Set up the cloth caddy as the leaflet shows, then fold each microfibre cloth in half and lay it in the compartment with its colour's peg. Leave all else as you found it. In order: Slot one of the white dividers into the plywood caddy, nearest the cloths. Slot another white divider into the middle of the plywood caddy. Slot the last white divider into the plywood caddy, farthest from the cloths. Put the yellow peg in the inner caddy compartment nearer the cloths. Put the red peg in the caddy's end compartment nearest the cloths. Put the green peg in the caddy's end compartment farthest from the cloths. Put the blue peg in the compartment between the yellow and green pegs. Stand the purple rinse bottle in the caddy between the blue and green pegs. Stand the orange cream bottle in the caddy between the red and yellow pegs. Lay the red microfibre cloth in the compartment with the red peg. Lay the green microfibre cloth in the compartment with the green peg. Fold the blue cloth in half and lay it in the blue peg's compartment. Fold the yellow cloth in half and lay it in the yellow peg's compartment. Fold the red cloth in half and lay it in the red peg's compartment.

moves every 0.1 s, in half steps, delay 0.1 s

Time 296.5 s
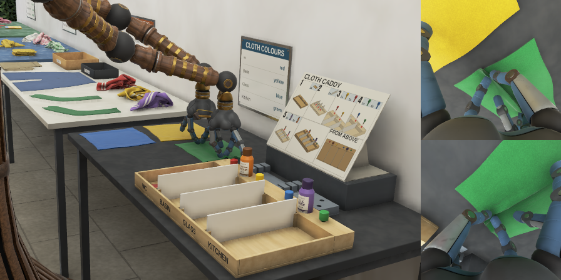C516 R519666776500600500581500558002t500490679i640500661m501511680r359500660e422563750 L496666819498600498581502559001t500510679i640500661m500489679r360500661e407544835

Rm500491495
Rm500494496
Rm500496498
Rm500497498
R496500498
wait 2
Lt500487492m500510494
Lt500487491m500510493
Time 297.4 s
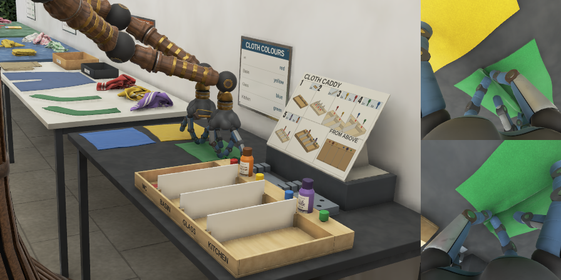C516 R518666776500600499581501558002t500490679i640500661m500511679r359500660e422563750 L496666819498600498581502559001t500510679i640500661m500489679r360500661e407544835

hold
Lm500512493
Lm500513492
hold
hold
Lm500513492
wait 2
Rt500513491m500491494 Lm500514491
hold
Rm500490494
R498498498m500488493
hold
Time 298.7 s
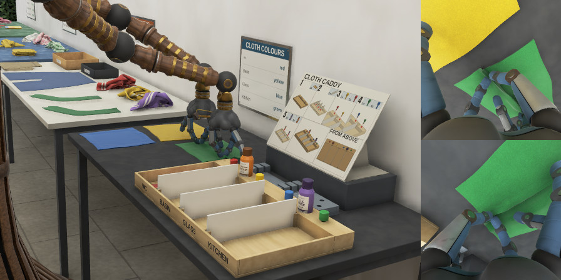C516 R518667776499600499581501558000t500493677i640500661m500512679r359500660e422563750 L496667819498600498581502559000t500508677i640500661m500488678r360500661e407544835

Lm500515491
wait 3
R498496498500498502500 L498494498502498500500
R498490498500496502500 L498488498504496500500
R498482496502496500500 L500482498502496498500
R498476496502496500500 L500474498502496498500
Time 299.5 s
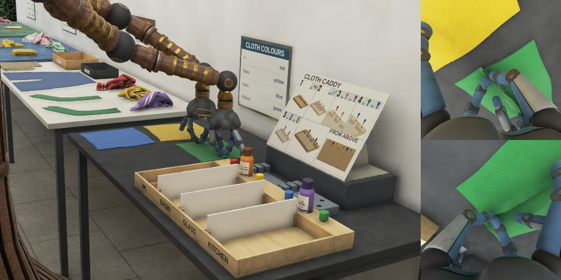C516 R518666776498600499580502560000t500493676i640500661m500512679r359500660e422563750 L496666819498600499580502560000t500508677i640500661m500488678r360500661e407543836

R496470496500496498500 L498468498
R496464496500494498500 L498464496500494500500
R496464496502490500500 L498464496500490500500e504480504
R496464496502486500500 L498464496500486500500
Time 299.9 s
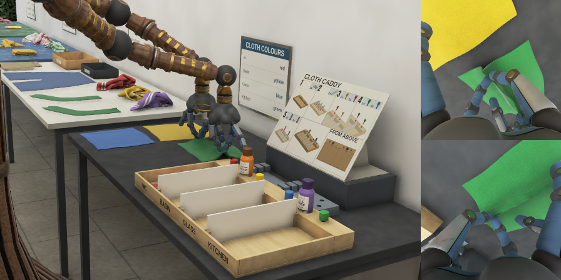C516 R518660776500600500578500563000t500493676i640500661m500512679r359500660e419562752 L496659819500600500578500563000t500508677i640500661m500488678r360500661e406540839

R495466494500484500500 L498466496500482500500
R496470496498482500500e503488506 L496466496500482500500
R496470496500480500500 L496468496500482500500
R496470496500480500500 L495472494500480500500
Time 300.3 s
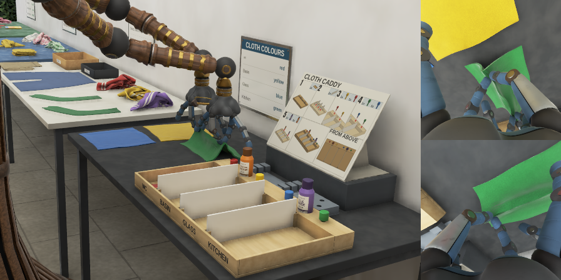C516 R517652775500600500569500572000t500493676i640500661m500512679r359500660e416560754 L496652818500600500569500572000t500508677i640500661m500488678r360500661e405534842

R496472496500480500500 L495472494500480500500
R497472494500480500500 L496472496500480500500
R496472496500482500500 L497472494500482500500e504486500
R496472496500482500500 L497472494500482500500e504484500
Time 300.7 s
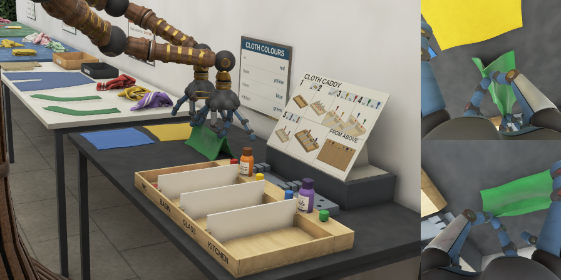C516 R516646775500600501557499582000t500493676i640500661m500512679r359500660e414559756 L495646818500600500557500582000t500508677i640500661m500488678r360500661e404531845

R496476496500482500500 L498474496500482500500
R498480496500486500500 L496478496500484502500
R498484496500490500500 L498484496500490502500
R498490496500494500500 L500490496500496500500
